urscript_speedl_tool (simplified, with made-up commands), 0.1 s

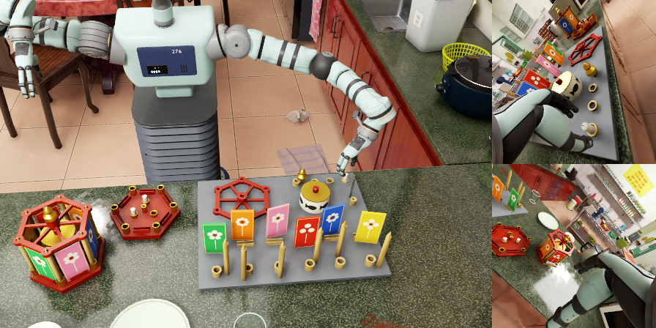R -580 681 1056, 0 100 0, 8 0 -100, 81, tips 13 -10 103, 18 89 104, 3 90 105. L 319 968 1025, 0 100 0, 73 0 69, 44, tips 12 -11 105, 18 -68 106, 3 -68 105. Base. Camera 1036, 0 68 73, 100 0 0

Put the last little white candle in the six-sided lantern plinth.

right: speedl(in_tool([0.000, 0.000, 0.000, 0.00, 0.00, 0.00]), a=5)
right: rq_move(0)
right: set_thumb([0.000, 0.000, 0.000])
right: set_index([0.000, 0.000, 0.000])
right: set_middle([0.000, 0.000, 0.000])
left: speedl(in_tool([-0.002, -0.008, 0.077, 0.00, 0.01, 0.08]), a=5)
left: rq_move(136)
left: set_thumb([-0.001, -0.049, 0.000])
left: set_index([-0.002, 0.055, 0.001])
left: set_middle([0.000, 0.051, 0.000])
set_base([0.000, 0.000, 0.00])
